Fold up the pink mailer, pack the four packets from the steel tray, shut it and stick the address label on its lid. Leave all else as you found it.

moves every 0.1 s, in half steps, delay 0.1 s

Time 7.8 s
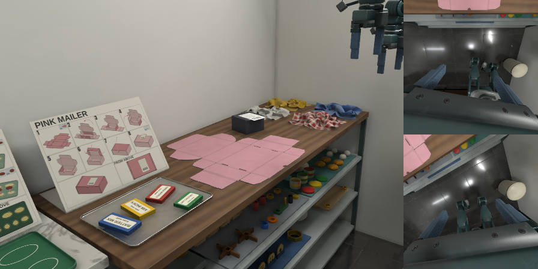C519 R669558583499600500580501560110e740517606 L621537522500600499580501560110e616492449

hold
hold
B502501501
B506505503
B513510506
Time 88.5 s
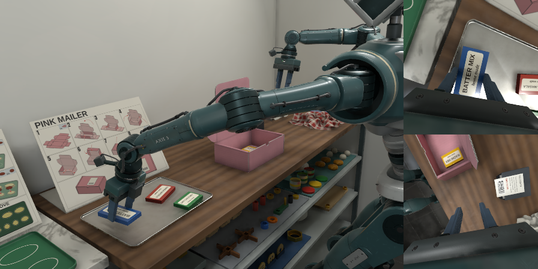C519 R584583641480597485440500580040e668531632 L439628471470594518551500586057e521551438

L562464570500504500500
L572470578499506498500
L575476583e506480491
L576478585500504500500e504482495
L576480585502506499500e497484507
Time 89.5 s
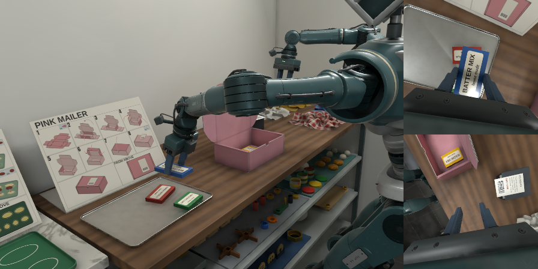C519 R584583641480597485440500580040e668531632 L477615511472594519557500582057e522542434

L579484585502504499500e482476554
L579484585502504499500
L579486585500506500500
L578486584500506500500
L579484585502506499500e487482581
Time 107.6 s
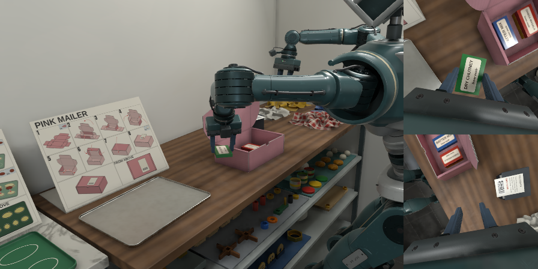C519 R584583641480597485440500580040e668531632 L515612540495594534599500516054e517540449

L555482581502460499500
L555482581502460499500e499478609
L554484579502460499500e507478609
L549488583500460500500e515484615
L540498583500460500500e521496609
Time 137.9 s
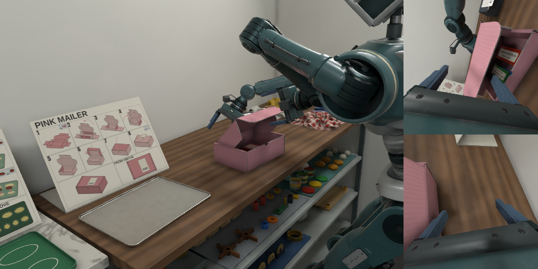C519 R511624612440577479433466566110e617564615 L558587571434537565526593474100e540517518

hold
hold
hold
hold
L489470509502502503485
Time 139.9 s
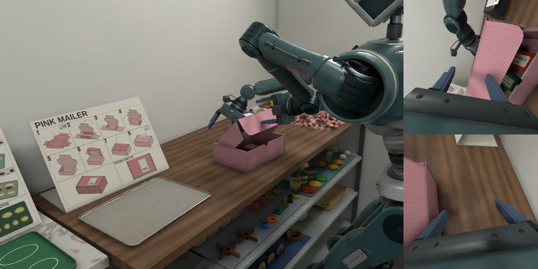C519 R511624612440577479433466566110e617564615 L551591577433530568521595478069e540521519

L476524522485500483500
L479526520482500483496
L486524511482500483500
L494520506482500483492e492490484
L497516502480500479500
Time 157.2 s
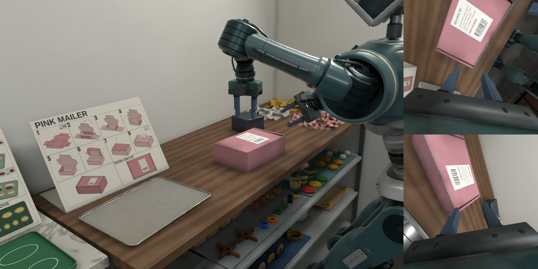C519 R576601588435557550465419547050e646573627 L536590561500600500586500450050e523517489

hold
hold
hold
hold
hold
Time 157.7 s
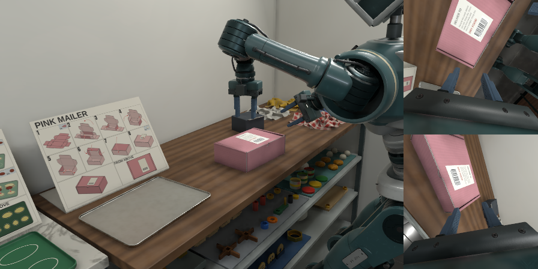C519 R576601588435557550465419547050e646573627 L536590561500600500586500450050e523517489

done
